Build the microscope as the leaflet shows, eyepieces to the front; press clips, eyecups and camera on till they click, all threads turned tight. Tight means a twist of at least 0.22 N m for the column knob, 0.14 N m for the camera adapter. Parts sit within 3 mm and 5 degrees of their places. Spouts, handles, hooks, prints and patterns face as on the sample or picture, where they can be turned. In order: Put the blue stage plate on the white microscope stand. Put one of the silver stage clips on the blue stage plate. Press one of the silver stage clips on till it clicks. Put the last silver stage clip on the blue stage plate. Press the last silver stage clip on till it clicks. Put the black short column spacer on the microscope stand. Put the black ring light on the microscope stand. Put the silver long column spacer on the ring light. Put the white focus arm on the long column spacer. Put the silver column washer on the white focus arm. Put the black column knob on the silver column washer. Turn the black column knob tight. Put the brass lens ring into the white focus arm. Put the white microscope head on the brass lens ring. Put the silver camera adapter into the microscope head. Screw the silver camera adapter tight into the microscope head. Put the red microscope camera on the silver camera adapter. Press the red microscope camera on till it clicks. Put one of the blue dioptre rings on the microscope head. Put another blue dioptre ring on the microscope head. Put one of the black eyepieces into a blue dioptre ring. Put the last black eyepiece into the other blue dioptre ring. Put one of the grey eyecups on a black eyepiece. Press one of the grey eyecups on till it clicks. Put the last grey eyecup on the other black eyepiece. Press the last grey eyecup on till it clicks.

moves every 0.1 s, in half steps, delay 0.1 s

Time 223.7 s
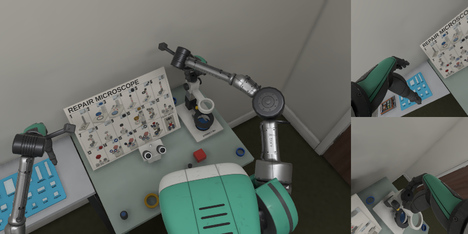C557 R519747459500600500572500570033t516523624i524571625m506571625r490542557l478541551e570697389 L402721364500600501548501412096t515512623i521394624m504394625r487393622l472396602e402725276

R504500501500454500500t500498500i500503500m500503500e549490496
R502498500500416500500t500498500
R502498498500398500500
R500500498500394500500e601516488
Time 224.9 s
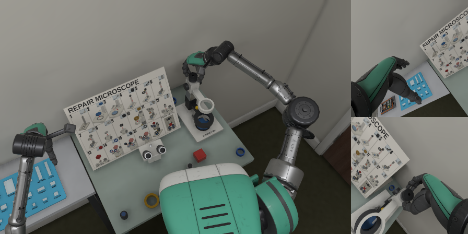C557 R519747459501600500417501556040t515519624i524575625m506574625r490540563l479540557e599710389 L402720364500600501548501412096t515512623i521394624m504394625r487393622l472396602e402725276

R498500500502414502500t500504501i499495500m500495500
R498498500502446502500
R500500498500492500500t500504500i500495500m500495500
R502498498500538500500t499505500i500499500m500501500
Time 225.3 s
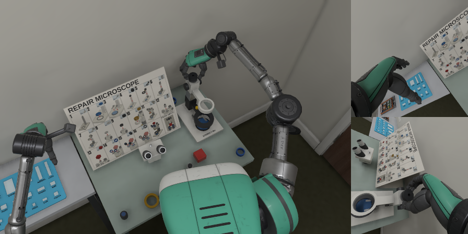C557 R519747459499600500400499500035t516522625i523571626m506571626r490540566l478539560e588714394 L402721364500600501548501412096t515512623i521394624m504394625r487393622l472396602e402724276

R504498499500572500500t500504499i500499500m500498499
R504500499500592500500t501508498i500497499m500495498r500500498l501501498e564474470
R500500498500598500500t502510497i499493498m500491497r500500497
R500498500500600500500l501501497
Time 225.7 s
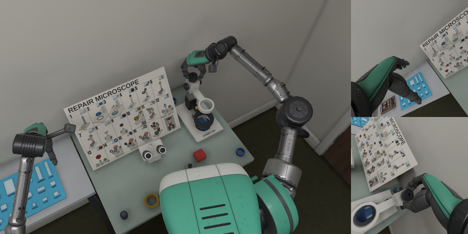C557 R519747459500600500410500543032t515525624i524571626m506572626r490540566l479539559e598711390 L402720364500600501548501412096t515512623i521394624m504394625r487393622l472396602e402724276

R500498500502602500500t502509498r500500497l501500497
R500498498502604500500r500500497e477454492
R500498498500604500500r500500497l500500498
R502498498500606498500r500500497l500500498
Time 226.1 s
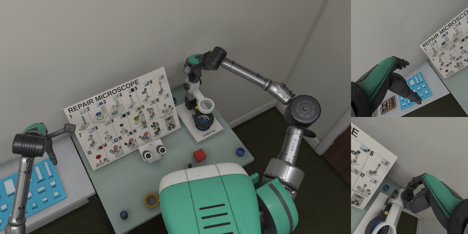C557 R519747459499600500462500593031t515525624i524570625m507571625r490540562l479539556e598703387 L402720364500600501548501412096t515512623i521394624m504394625r487393622l472396602e402724276

R500498500500606498500
R500498500500606498500r500501497l500501498
R500498498500602500500t500506499i499497499m500497499r500500499l500500499
R500498498500594500500t500501500i500501500m500501500r500500501l500500501
